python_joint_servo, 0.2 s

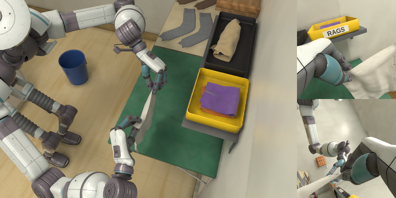R joints 85 23 -6 85 129 -88 -88, 766 -135 1104, 21 93 -31, -61 38 70, 0, tips 19 52 153, 32 63 155, 6 65 154. L joints 118 46 -60 115 61 -74 67, 774 60 1078, 16 -38 -91, -98 8 -20, 0, tips 23 -49 154, 34 -64 155, 7 -58 154. Torso joints 289. Base. Camera 962 -535 1918, -19 53 -83, 95 32 -1
right.servo_j([1.485, 0.407, -0.113, 1.479, 2.249, -1.537, -1.544])
right.gripper.move(0.000)
right.move_thumb(0.019, 0.052, 0.153)
right.move_index(0.032, 0.063, 0.155)
right.move_middle(0.006, 0.065, 0.154)
left.servo_j([2.056, 0.801, -1.047, 2.008, 1.067, -1.287, 1.167])
left.gripper.move(0.000)
left.move_thumb(0.023, -0.049, 0.154)
left.move_index(0.034, -0.064, 0.155)
left.move_middle(0.007, -0.058, 0.154)
torso.move(0.289)
base.move(0.000, 0.000, 0.000)

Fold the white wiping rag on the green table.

right.servo_j([1.455, 0.388, -0.083, 1.460, 2.261, -1.544, -1.601])
right.move_thumb(0.024, 0.079, 0.142)
right.move_index(0.029, 0.046, 0.147)
right.move_middle(0.007, 0.057, 0.150)
left.servo_j([2.090, 0.770, -1.078, 2.011, 1.008, -1.360, 1.187])
left.move_thumb(0.024, -0.078, 0.142)
left.move_index(0.028, -0.043, 0.147)
left.move_middle(0.007, -0.052, 0.150)
